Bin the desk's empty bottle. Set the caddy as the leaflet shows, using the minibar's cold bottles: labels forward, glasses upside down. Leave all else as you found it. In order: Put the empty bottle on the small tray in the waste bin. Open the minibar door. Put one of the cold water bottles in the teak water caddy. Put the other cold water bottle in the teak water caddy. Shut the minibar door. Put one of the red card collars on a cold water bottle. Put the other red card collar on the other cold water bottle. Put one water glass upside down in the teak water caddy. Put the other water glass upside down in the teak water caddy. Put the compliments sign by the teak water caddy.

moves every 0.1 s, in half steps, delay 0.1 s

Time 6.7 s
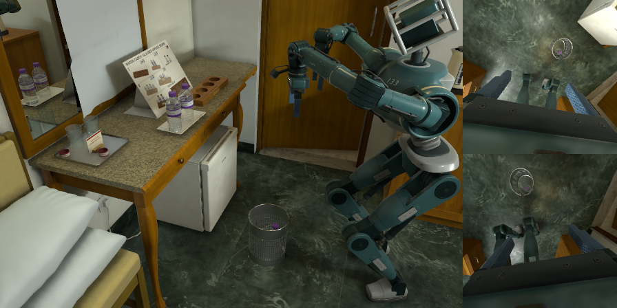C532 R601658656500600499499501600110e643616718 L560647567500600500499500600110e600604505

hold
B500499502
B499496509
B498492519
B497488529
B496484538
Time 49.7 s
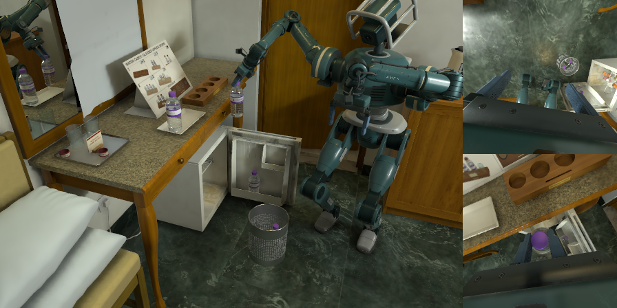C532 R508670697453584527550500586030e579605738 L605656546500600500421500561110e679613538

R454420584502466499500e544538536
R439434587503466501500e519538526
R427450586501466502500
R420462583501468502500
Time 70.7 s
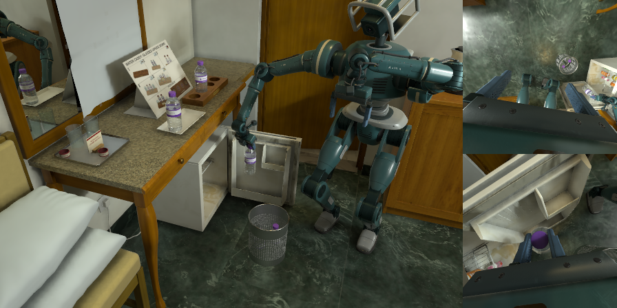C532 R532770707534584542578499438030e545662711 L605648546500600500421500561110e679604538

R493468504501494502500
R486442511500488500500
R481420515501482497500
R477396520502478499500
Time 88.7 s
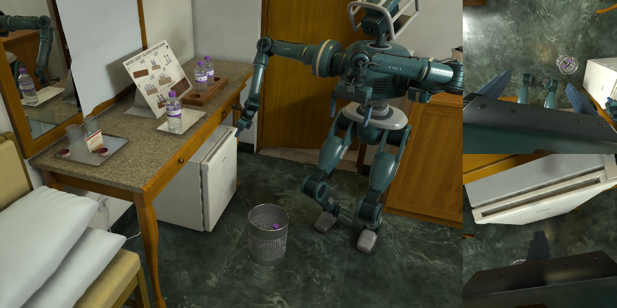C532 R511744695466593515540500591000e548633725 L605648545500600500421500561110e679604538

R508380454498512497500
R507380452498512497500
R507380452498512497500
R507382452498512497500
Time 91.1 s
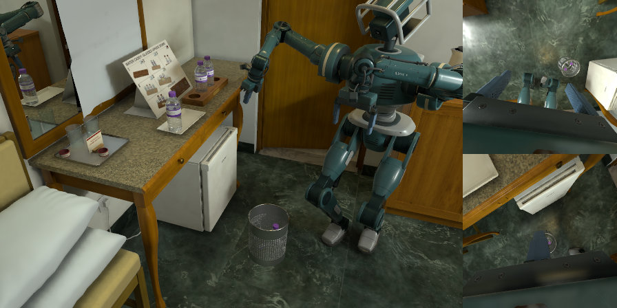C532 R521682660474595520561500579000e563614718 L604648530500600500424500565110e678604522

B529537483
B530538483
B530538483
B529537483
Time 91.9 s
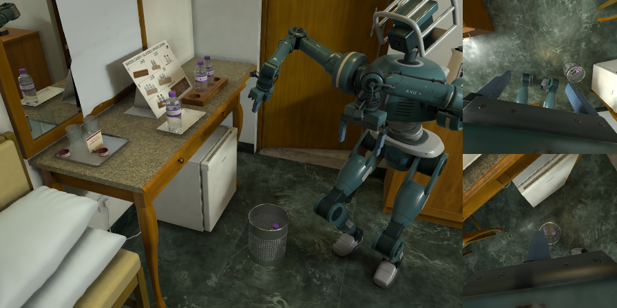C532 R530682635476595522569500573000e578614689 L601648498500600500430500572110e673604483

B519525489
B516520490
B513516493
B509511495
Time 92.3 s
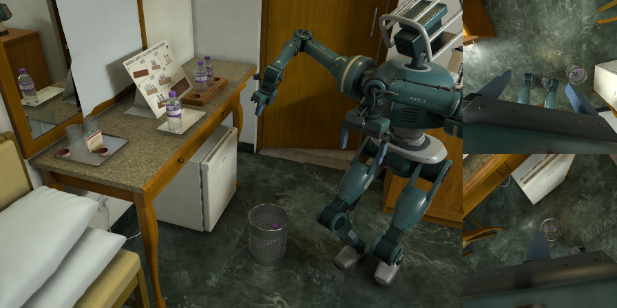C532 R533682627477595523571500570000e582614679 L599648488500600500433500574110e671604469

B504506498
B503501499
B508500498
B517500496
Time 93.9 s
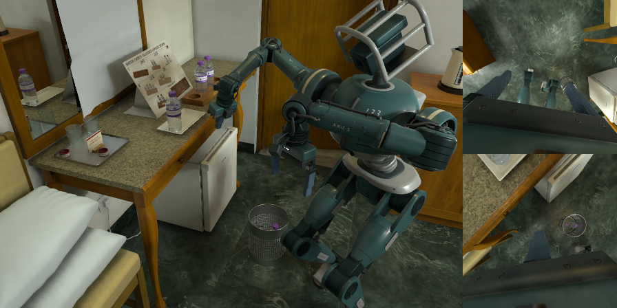C532 R487682597480595525578500563000e544614644 L539648451500600500441500580110e611604426

B570500485
B567500486
B564500487
B558500488
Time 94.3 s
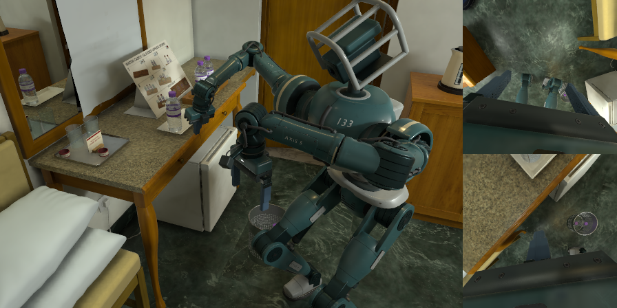C532 R466682585481595526580500560000e525614630 L511648438500600500444500583110e582604410

B553501489
B545501491
B538500492
B530500494
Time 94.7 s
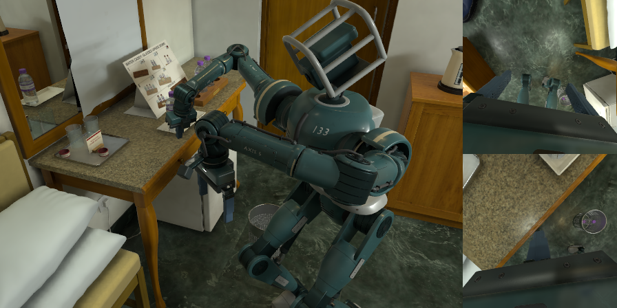C532 R450682577482595526582500557000e509614620 L491648429500600500446500584110e560604398

B522500495
B513500497
B506499498
B505496498
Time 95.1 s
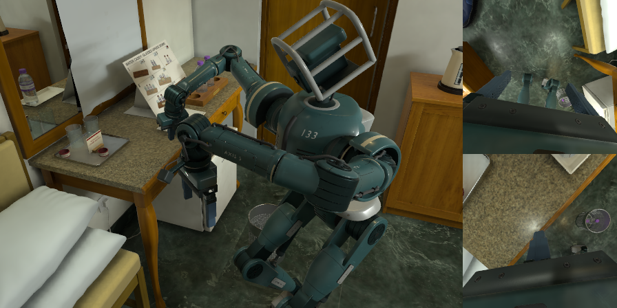C532 R444682575482595527583500556000e503614615 L483648425500600500448500585110e550604393

B510491495
B518484490
B526477486
B532472484
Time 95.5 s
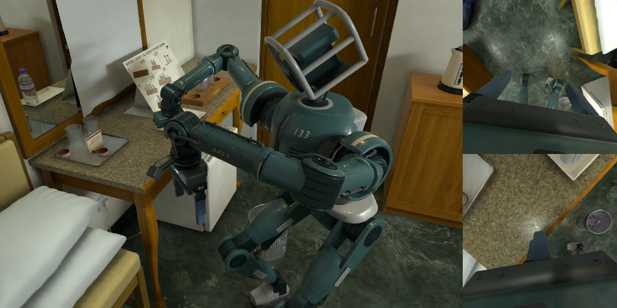C532 R439682579482595527584500554000e499614617 L475648429500600500449500586110e543604394

B536468482
B539465479
B541463478
B542462478
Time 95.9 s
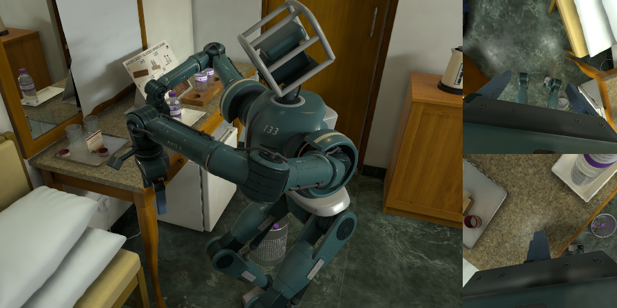C532 R423682590484595528587500550000e486614625 L451648438500600500454500589110e519604400

B541463479
B538465479
B535468481
B531472483
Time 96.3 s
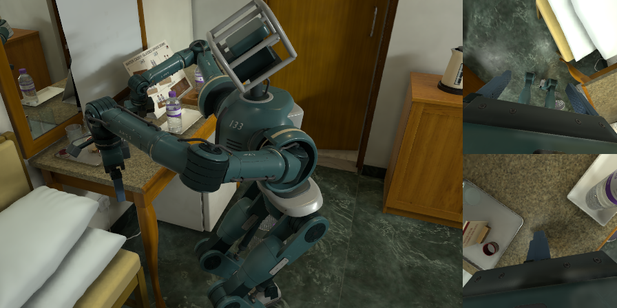C532 R406682604486595529590500544000e471614635 L425648451500600500460500592110e490604408

B526477486
B520482489
B513488493
hold
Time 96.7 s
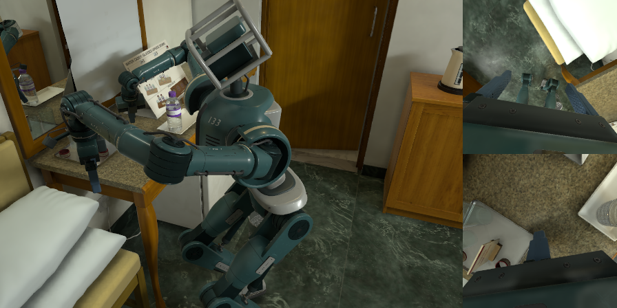C532 R397682613487595529591500541000e462614642 L409648459500600500463500593110e470604415

hold
hold
hold
hold
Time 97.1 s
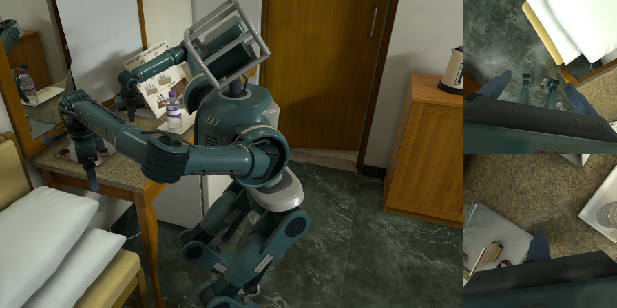C532 R396682613487595529591500541000e461614643 L409648460500600500463500593110e468604416

hold
hold
R501496497498504497540
R503492493496510491540
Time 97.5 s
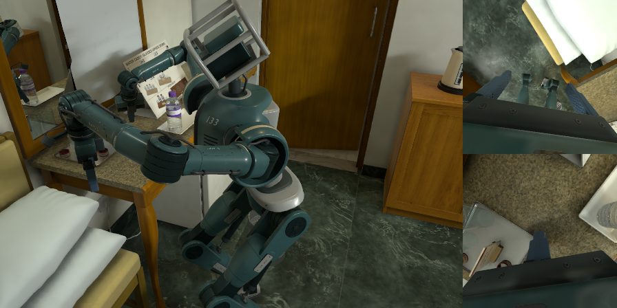C532 R396682613487595529591500540000e461614643 L409648460500600500463500593110e468604416

R502480482491520482540
R499472472487524480540
R488470467487522484538
R479474468491514489500
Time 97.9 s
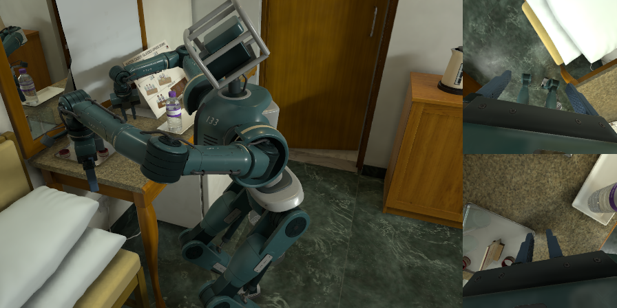C532 R396677609502597523596492528030e455621643 L409648460500600500463500593110e468604416

R478480474494508494500
R480486480494506499500e461562484
R481490481e472528487
R479490483499502503500e476508489
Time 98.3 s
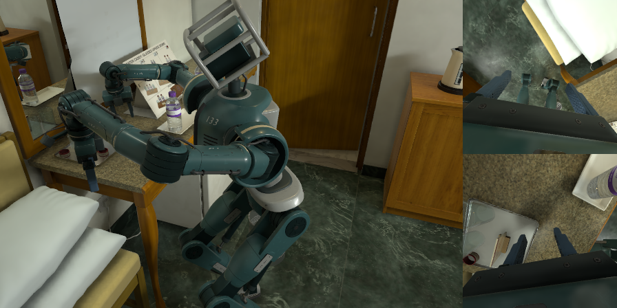C532 R392673604506598518597490522054e445637640 L409648460500600500463500593110e468604416

R475488480498502504500e472500487
R464486473e465500482
R449486466497500507500e454500473
R434488457497500509500e446502464
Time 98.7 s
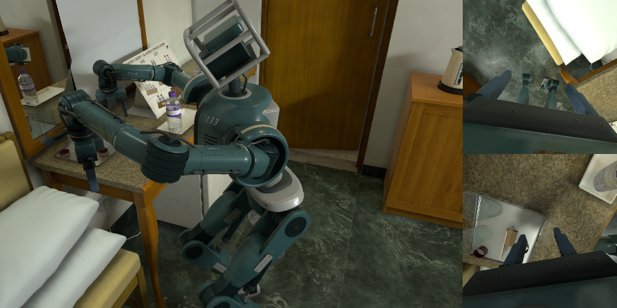C532 R385671599504598517597492521054e439638637 L409648460500600500463500593110e468604416

R421496451499500510500e440502455
R404504448500500512500e433498444
R396516450502500511500e432500435
R393528452504500509500e433508426
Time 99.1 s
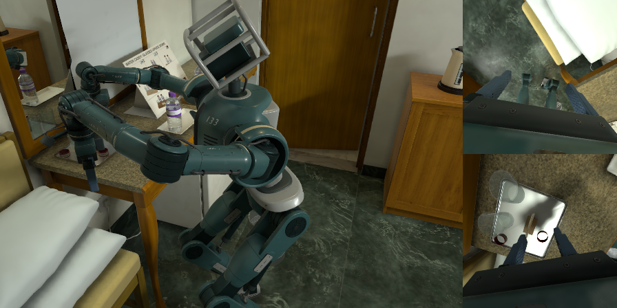C532 R368670589497599516598499521054e427638627 L409648460500600500463500593110e468604416

R395538456507502507500e435508418
R401548461508504505500
R407552467508504502500
R419554474507506500500
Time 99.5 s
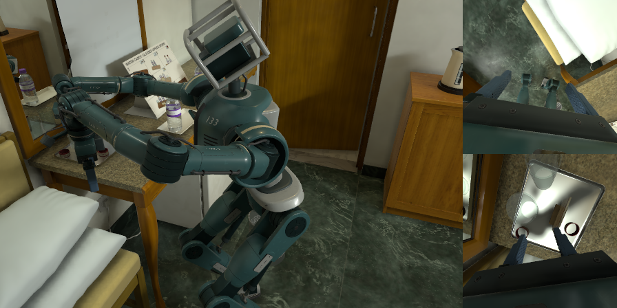C532 R347678580495598521598501519054e413640610 L409648460500600500463500593110e468604416

R435544480507506500500
R456532488
R474520493503500501500
hold
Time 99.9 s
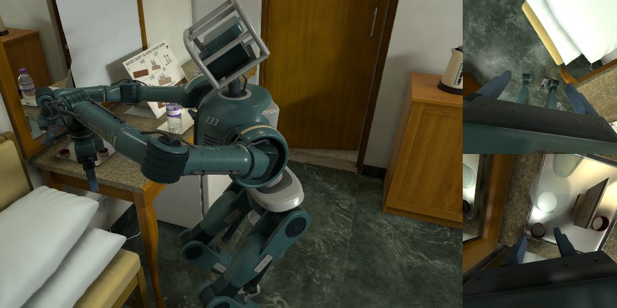C532 R335686576496597525599500516054e406640593 L409648460500600500463500593110e468604416

R497504499501500502500
hold
hold
hold
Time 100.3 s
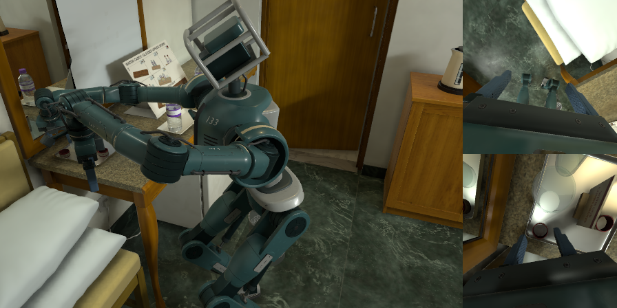C532 R334687576496597526599500516054e405640591 L409648460500600500463500593110e468604416

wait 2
R498508501
R498518501
R498530504
R497536507
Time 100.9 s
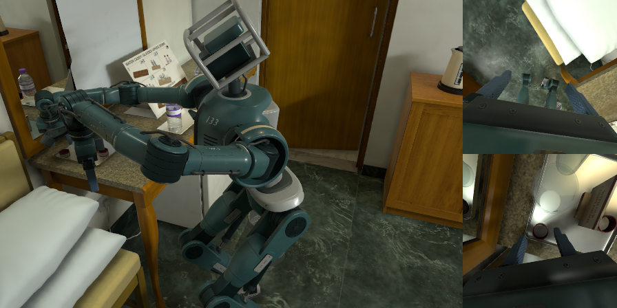C532 R334689576496597526599500516054e405641591 L409648460500600500463500593110e468604416

R497538507
R498536508
R498530508
R499522506
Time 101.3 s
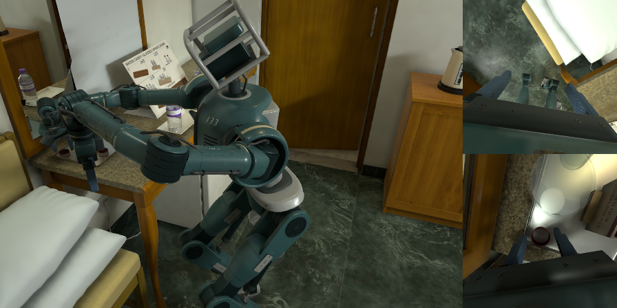C532 R333697578496597526599500516054e406644591 L409648460500600500463500593110e468604416

R499512503
hold
hold
R500500500499500498482
hold
